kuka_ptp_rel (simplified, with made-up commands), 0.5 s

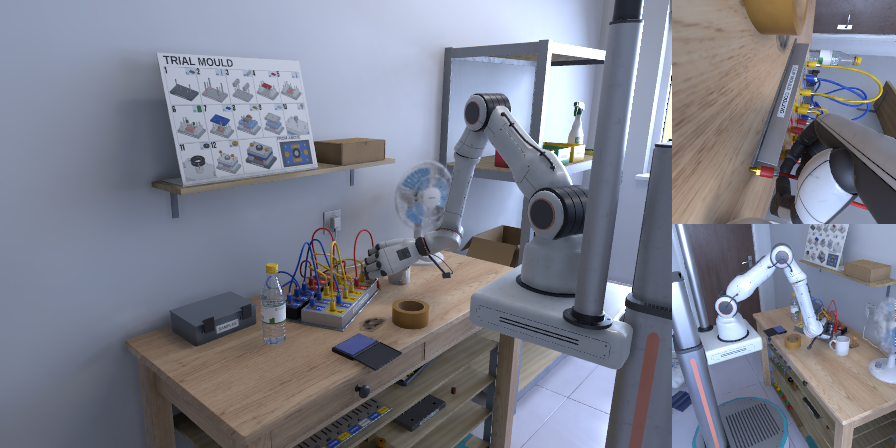R joints 25 46 118 -47 -66 -35, 673 -83 51, 83 -14 -55, 17 99 0, 0, tips 24 54 155, 26 78 158, 9 61 105, -14 57 94, -30 56 85. Torso joints 554. Base. Camera -306 1176 641, 65 -72 -25, -74 -67 0

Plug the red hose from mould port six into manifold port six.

PTP_REL {A1 0.02, A2 -1.44, A3 0.60, A4 -0.65, A5 0.41, A6 0.77}
SET_thumb({thumb_x 1.9, thumb_y 16.2, thumb_z -8.8})
SET_index({index_x 2.7, index_y -15.5, index_z -9.6})
SET_middle({middle_x 0.2, middle_y 0.1, middle_z -8.2})
SET_ring({ring_x 0.4, ring_y -0.3, ring_z -7.4})
SET_little({little_x 0.8, little_y 1.1, little_z -5.8})
